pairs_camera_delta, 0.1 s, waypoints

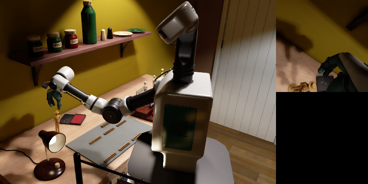R -449 74 1299, 0 91 40, -78 -25 57, 45, tips 15 17 124, 23 77 126, 6 77 126, -10 40 66, -21 39 60. Base. Camera 1684, 2 -91 -42

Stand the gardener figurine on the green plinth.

position x=-3 y=+24 z=+9 rotation rx=+0.1 ry=+15.7 rz=+7.3 grip=+1 thumb thumb_x=+0 thumb_y=+0 thumb_z=+0 index index_x=+0 index_y=+0 index_z=+0 middle middle_x=+0 middle_y=+0 middle_z=+0 ring ring_x=+0 ring_y=+0 ring_z=+0 little little_x=+0 little_y=+1 little_z=+0 | base forward=+0 left=+0 turn_left=+0.0
